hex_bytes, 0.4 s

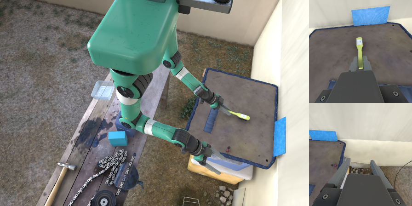R 293 981 253, 75 59 -30, -37 0 -93, 63. L 441 1129 600, 78 58 -24, -30 0 -96, 16. Base. Camera 1788, 0 86 51, 100 0 0

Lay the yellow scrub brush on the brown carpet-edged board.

80080080080080080036679180684C800800800E03800800800
